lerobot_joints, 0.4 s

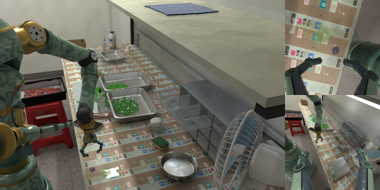R joints 48 48 -30 99 122 -83 12, 375 -112 447, -13 90 -43, 91 28 32, 83, tips 0 -49 96, 0 49 97. L joints 26 61 -87 109 20 -40 132, 231 197 71, 25 -17 -95, -56 -83 0, 34, tips 0 23 84, 0 -22 85. Torso joints 493. Camera 763 -439 779, -39 79 -47, 90 44 0
{"right_j1.pos": 48.2, "right_j2.pos": 48.4, "right_j3.pos": -30.4, "right_j4.pos": 99.2, "right_j5.pos": 121.6, "right_j6.pos": -82.9, "right_j7.pos": 11.8, "right_grip.pos": 100, "right_thumb_x.pos": 0.0, "right_thumb_y.pos": -49.5, "right_thumb_z.pos": 96.5, "right_index_x.pos": 0.0, "right_index_y.pos": 49.0, "right_index_z.pos": 96.9, "left_j1.pos": 26.5, "left_j2.pos": 61.5, "left_j3.pos": -86.6, "left_j4.pos": 109.2, "left_j5.pos": 20.4, "left_j6.pos": -39.7, "left_j7.pos": 132.1, "left_grip.pos": 41, "left_thumb_x.pos": 0.0, "left_thumb_y.pos": 22.9, "left_thumb_z.pos": 84.4, "left_index_x.pos": 0.0, "left_index_y.pos": -22.1, "left_index_z.pos": 84.6, "t1.pos": 493.4}

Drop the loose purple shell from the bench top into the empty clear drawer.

{"right_j1.pos": 48.2, "right_j2.pos": 48.3, "right_j3.pos": -30.4, "right_j4.pos": 99.2, "right_j5.pos": 121.6, "right_j6.pos": -82.9, "right_j7.pos": 11.7, "right_grip.pos": 100, "right_thumb_x.pos": 0.0, "right_thumb_y.pos": -49.5, "right_thumb_z.pos": 96.5, "right_index_x.pos": 0.0, "right_index_y.pos": 49.0, "right_index_z.pos": 96.9, "left_j1.pos": 24.5, "left_j2.pos": 56.1, "left_j3.pos": -89.5, "left_j4.pos": 101.6, "left_j5.pos": 17.6, "left_j6.pos": -38.9, "left_j7.pos": 134.7, "left_grip.pos": 42, "left_thumb_x.pos": 0.0, "left_thumb_y.pos": 23.2, "left_thumb_z.pos": 84.5, "left_index_x.pos": 0.0, "left_index_y.pos": -22.6, "left_index_z.pos": 84.7, "t1.pos": 493.9}
